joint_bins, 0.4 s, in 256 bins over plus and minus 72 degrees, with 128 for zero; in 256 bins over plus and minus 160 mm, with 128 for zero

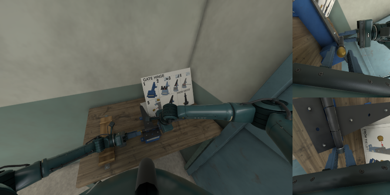R joints 76 32 -101 108 -126 69 -24, 459 -82 71, 33 8 -94, 89 31 34, 18. L joints 24 44 -66 92 -5 33 -88, 414 46 68, 32 -95 0, -64 -22 74, 32. Torso joints 485. Base. Camera 114 -1 574, 77 0 -64, 0 -100 0

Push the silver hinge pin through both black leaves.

128 128 128 128 128 128 128 1 137 130 115 128 145 128 167 33 127 128 128 128
